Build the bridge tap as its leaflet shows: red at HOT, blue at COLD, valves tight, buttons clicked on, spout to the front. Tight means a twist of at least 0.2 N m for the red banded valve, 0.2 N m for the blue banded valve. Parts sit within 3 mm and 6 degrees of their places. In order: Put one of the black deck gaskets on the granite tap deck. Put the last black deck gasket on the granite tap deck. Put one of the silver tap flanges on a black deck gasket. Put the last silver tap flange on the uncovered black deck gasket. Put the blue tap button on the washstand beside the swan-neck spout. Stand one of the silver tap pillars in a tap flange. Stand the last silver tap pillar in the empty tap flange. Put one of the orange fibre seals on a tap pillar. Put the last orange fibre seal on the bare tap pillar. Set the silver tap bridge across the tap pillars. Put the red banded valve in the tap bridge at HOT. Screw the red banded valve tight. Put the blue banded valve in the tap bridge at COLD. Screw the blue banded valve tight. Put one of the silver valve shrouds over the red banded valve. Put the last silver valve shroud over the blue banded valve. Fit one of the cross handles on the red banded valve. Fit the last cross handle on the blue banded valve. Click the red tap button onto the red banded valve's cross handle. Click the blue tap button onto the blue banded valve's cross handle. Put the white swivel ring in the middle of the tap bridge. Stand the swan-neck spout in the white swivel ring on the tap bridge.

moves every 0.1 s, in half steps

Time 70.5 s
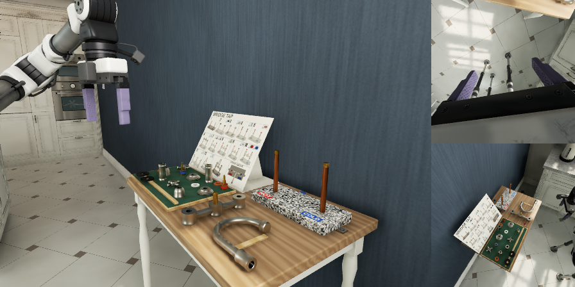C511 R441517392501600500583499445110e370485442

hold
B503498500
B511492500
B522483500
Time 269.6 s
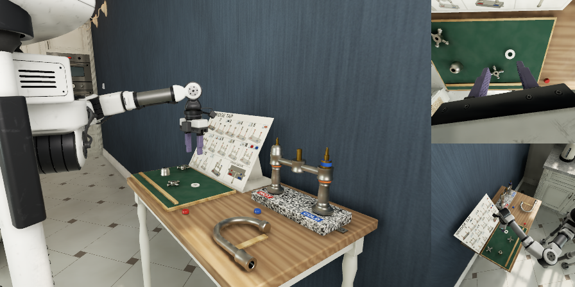C511 R478560492500600500572500431053e393513469

R409538563500486502500
R411538565500486500500
R414538569500488500500
R414538571500488500500
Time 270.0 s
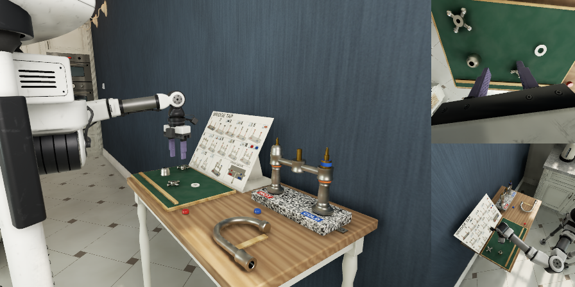C511 R461568506500600500578500438053e381518466

R416538570500488502500
R423540565500488500500
R445538550500490500500
R467534529
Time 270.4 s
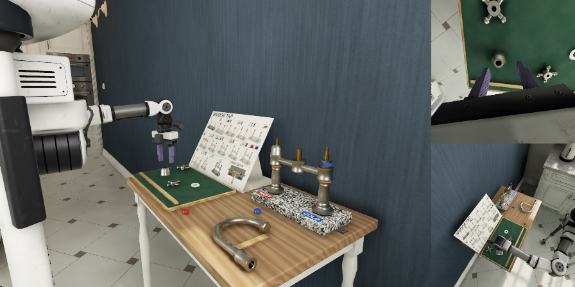C511 R447575518500600499583499444053e375522463

R486520513
hold
R500500500
R500500500500498500500
hold
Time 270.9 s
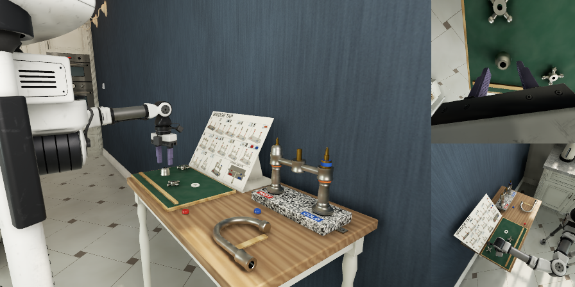C511 R446577519500600500583500444053e375523463

hold
R500512500
R500526498
R500544498
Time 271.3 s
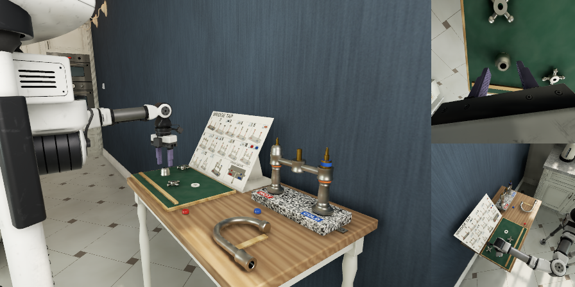C511 R446579519500600500583500444053e375525463

R500550500
R500544502
R500530500
R500516500
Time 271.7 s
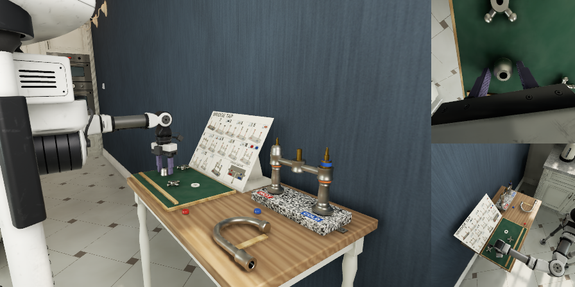C511 R446588519500600499583500444053e374529463

hold
hold
R500498500500500500460
R500498500500500500460
R500500500500500500460
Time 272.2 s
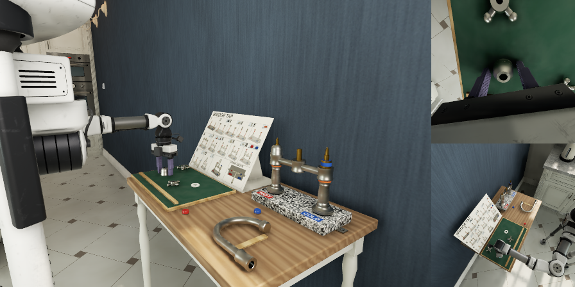C511 R446589519500600500583500444053e374529463

hold
hold
R500500500500500502462
hold
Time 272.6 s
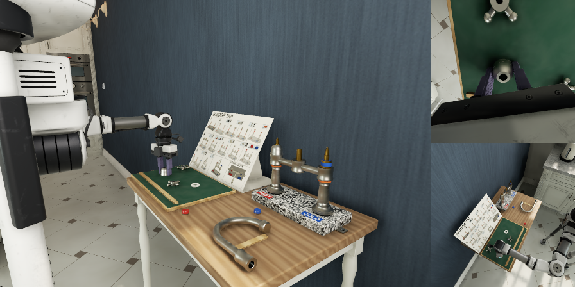C511 R446589519500600500583500444038e374529463

hold
hold
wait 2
R511488492
R523474483
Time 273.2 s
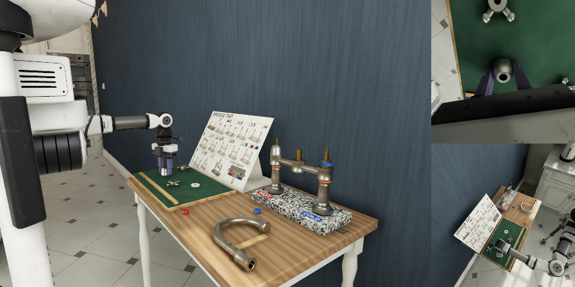C511 R447587518499600500583500444038e375529463

R550460463
R571456449e527486513
R585456436
R588458433
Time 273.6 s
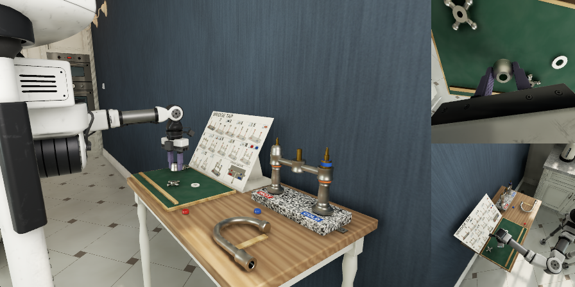C511 R461579507499600500583501444038e380525465

R588458433
R590460433
R591462435
R590460433
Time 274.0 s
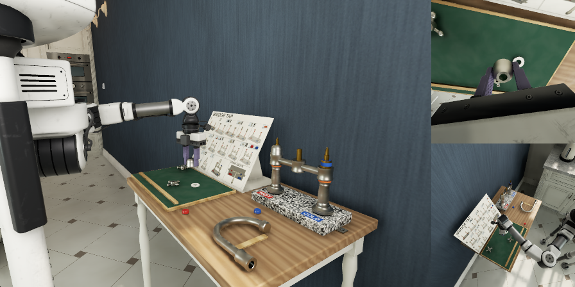C511 R479571493499600500583501445038e391520469

R588460433
R588460433
R588462433
R590462433
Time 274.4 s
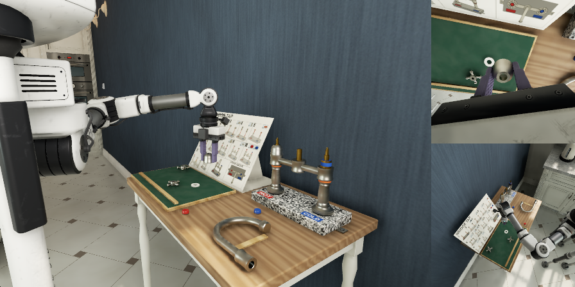C511 R497563479499600500583500445038e405515472

R591460435
R589460435502500500500e588480500
R588460433
R588460433
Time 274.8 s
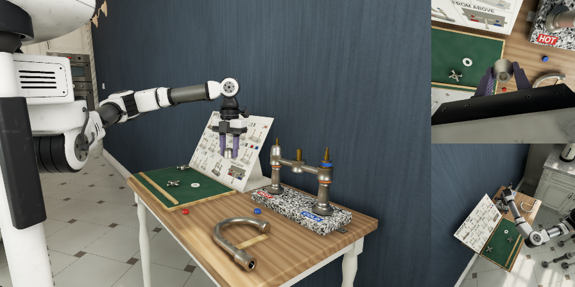C511 R515555466499600500583501445038e423511472

R588462433
R588460433
R590460433500500498500
R590460433
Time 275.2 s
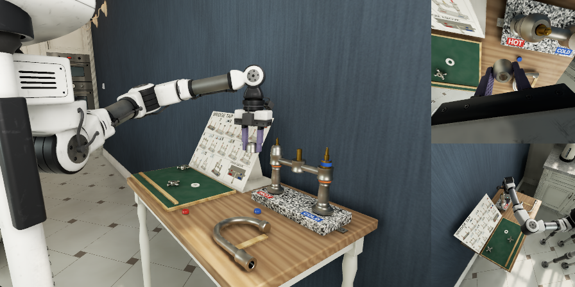C511 R533548452499600500583500445038e442506467

R588460433
R588460433
R588462433
R590462433
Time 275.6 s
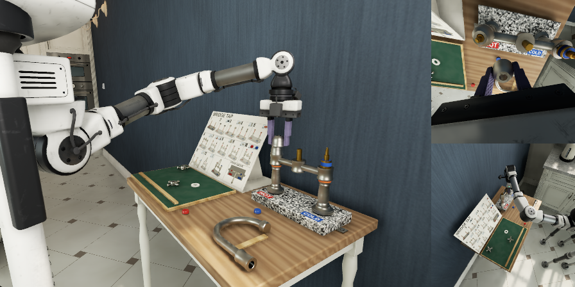C511 R551540438499600500583500445038e462501457

R588462433
R588460433
R588462433
R583470438
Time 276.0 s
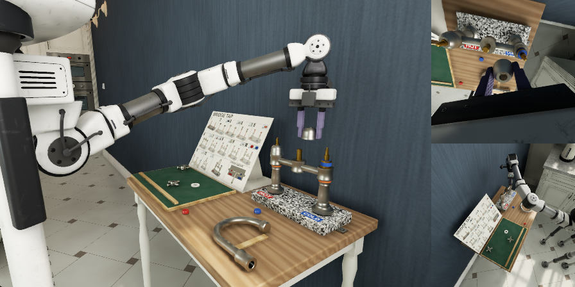C511 R568532424499600500583500445038e480498440

R564486452
R543500469
R520504488
R507502496
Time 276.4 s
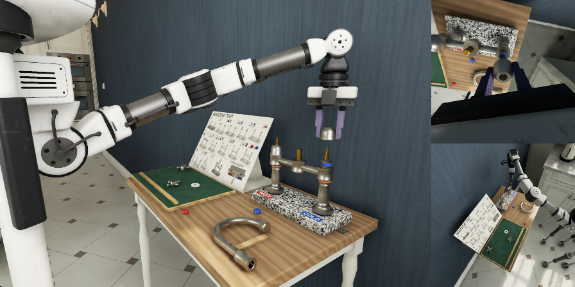C511 R576532419500600500583500445037e489498428

hold
hold
R500512502
R500526502498500498500
R500532502
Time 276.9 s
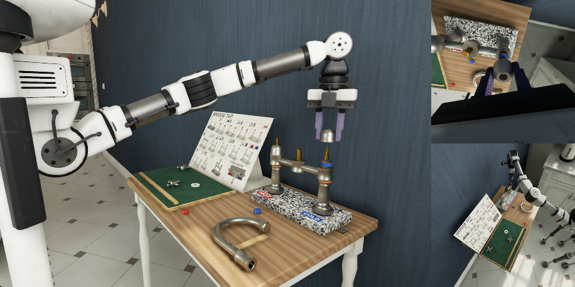C511 R576534419500600500583500445037e489499429

R500530502
R500530500
R500534500
R500546500
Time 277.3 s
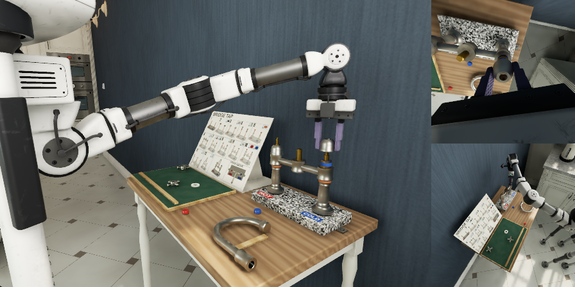C511 R576541419501600499583499445037e488502432

R500558500
R500554500
R500538500500500500515
R500516500
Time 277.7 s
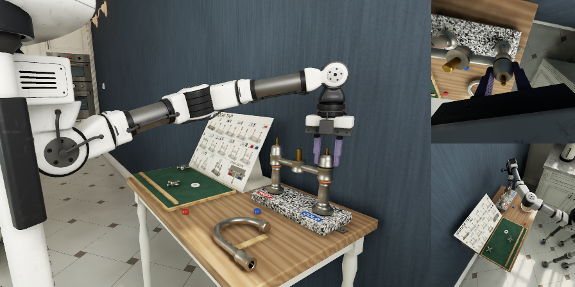C511 R576551419501600499583499445037e488507435

R500504500
hold
hold
hold
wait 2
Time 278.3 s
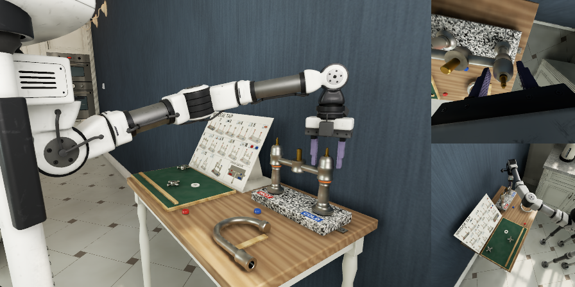C511 R576551419501600499583499445052e488508435

R500482500
R498460500
R495428503
R486408509500500500520
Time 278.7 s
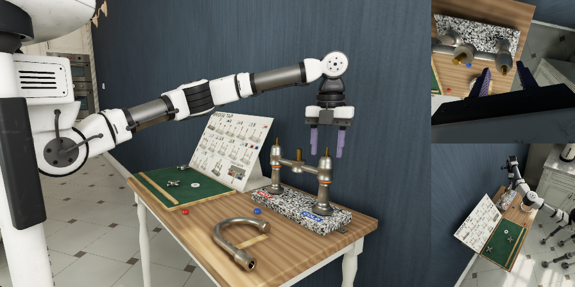C511 R575541419501600499583499445052e488504434

R463416520500502500500
R439444533
R418486549500502500500
R407516554500502500500
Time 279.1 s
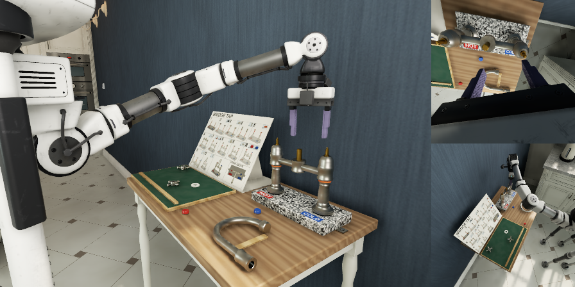C511 R563533427501600499583499444072e478498442

R403534554500504502500
R403540554500504502500
R405544554
R403544554500502500500
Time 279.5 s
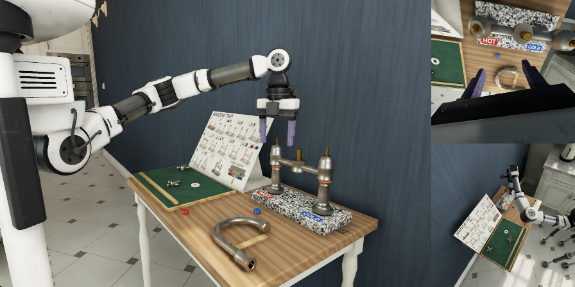C511 R544540438501600500581499442072e459501458

R404542552498504500500
R404542552498504502500
R405542554
R405542554500502502500
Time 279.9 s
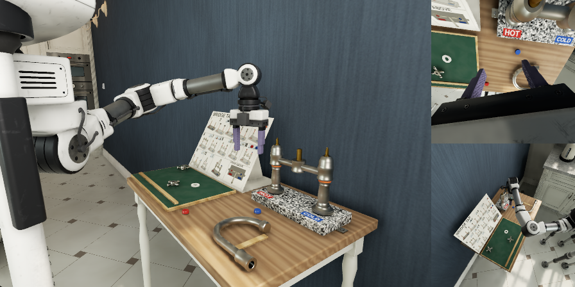C511 R524549449501600500580499440072e439506468

R405542554
R404542552500504502500
R404540552
R405540554500504500500
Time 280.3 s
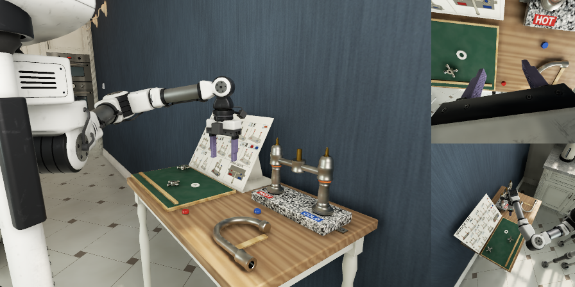C511 R505557460501600500579500439072e419511472

R405540554
R404542552500502500500
R404542552500502502500
R405542554500504502500
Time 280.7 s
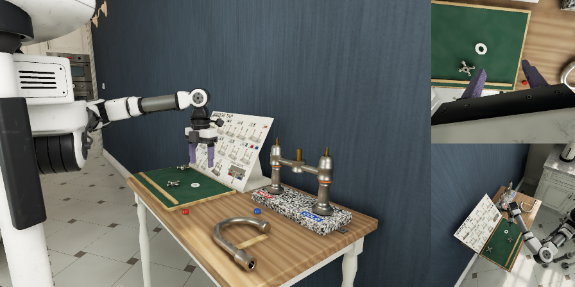C511 R486566471501600500578500437072e398518471

R405540554
R404540552
R408542551500502502500
R415544546500504502500
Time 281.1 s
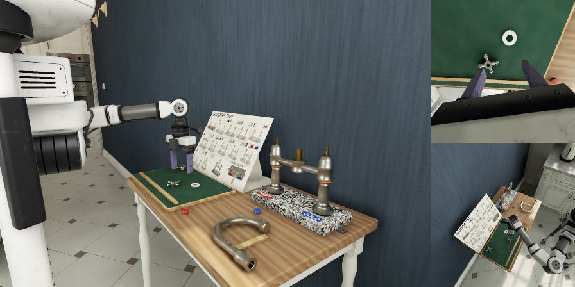C511 R467574481500600500576500435072e380523466

R438540535
R459534521
R482520510500500500500
R495508503
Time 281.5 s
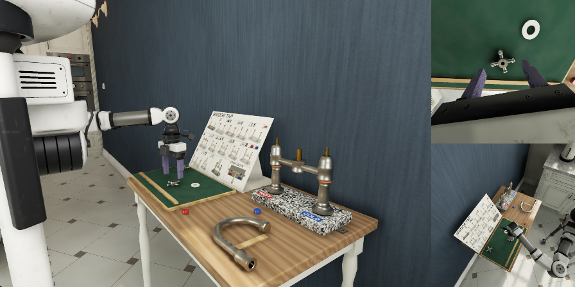C511 R460580485500600500576500434072e372527462

hold
hold
hold
R500508500
R500520500
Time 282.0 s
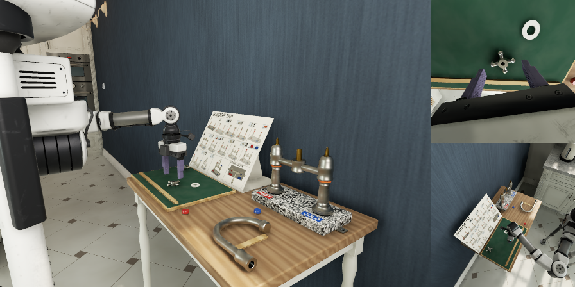C511 R460580485500600500576500435072e373527462

R500534500
R498540500498498500500
R498534500
R500524502
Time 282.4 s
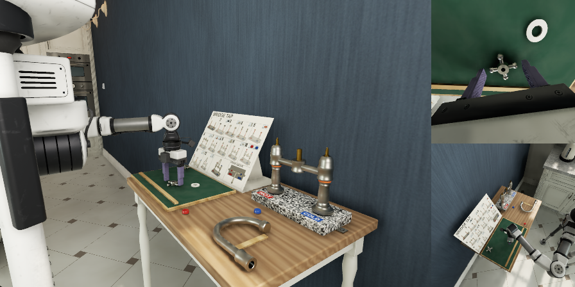C511 R460587486500600500576500435072e372530462

hold
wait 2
R500500500500500500460
R500500500500500500460
R500500500500500500460
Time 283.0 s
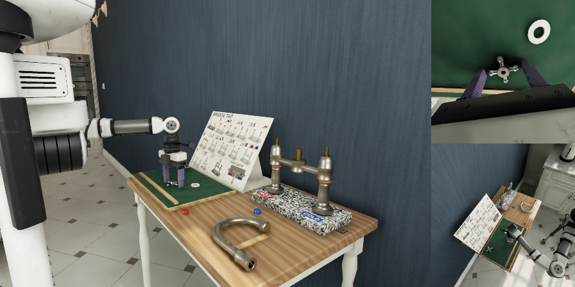C511 R460589486500600500576500435072e373531462

hold
R500500500500500500460
R500500500500500500490
R500500500500500500490
R500500500500500500490
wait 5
R500482500
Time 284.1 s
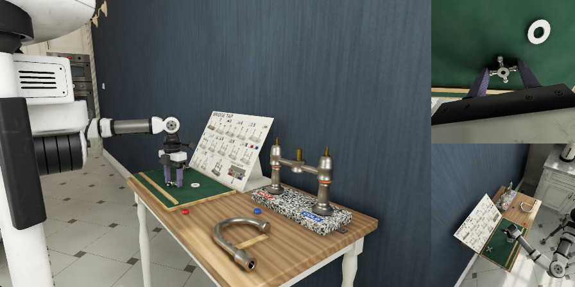C511 R460589486500600500576500435058e373531462

R504458497
R517426494500502500500e515470511
R536408488500504500500
R563412481500506500500
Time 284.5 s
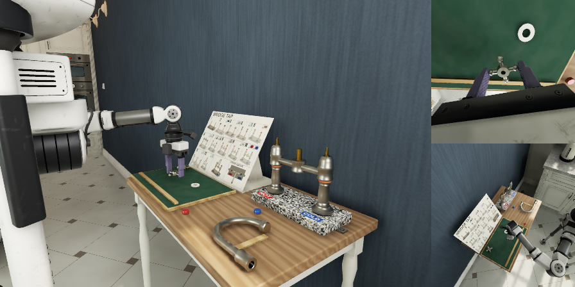C511 R464576485500600500575500434058e376525464

R586428472500508500500
R600440469500510500500
R604444469500510500500
R604448469500508500500
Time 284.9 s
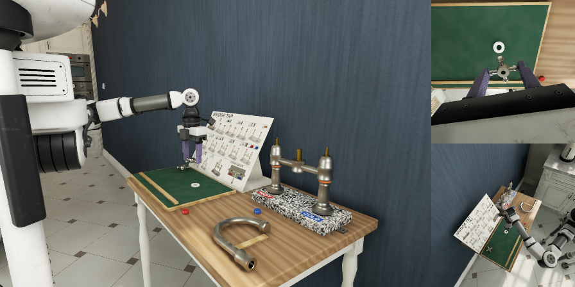C511 R482563479500600500571500430058e393517470

R603448467500508500500e600448512
R605448466500510500500e600436502
R606446468502510500500e604446497
R606448468502510498500e603460493
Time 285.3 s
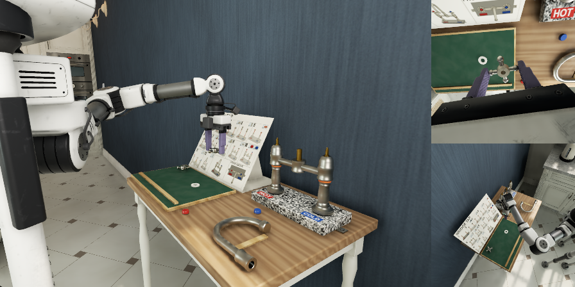C511 R503552472499600500567501425058e414507471

R604450469500508498500e604472489
R603450467500508500500
R603448467500510500500
R604448469502510498500
